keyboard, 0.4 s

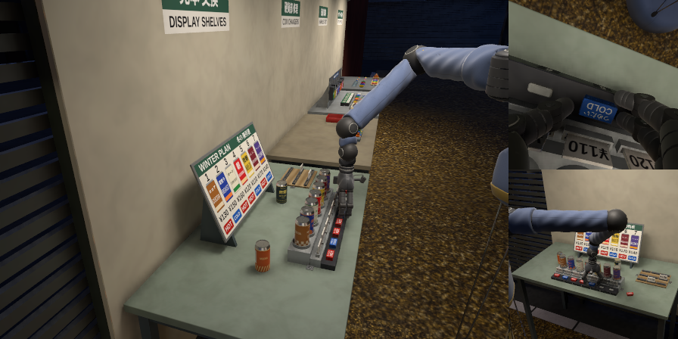R 372 751 1354, -2 100 -6, -6 -6 -100, 52, tips 0 -36 176, 15 35 177, -15 42 178. Base. Camera 797, -1 38 92, 100 1 0

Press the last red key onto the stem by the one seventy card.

> d16 r23 w28 q2 z4 thumb 0 -2 0 index 0 3 0
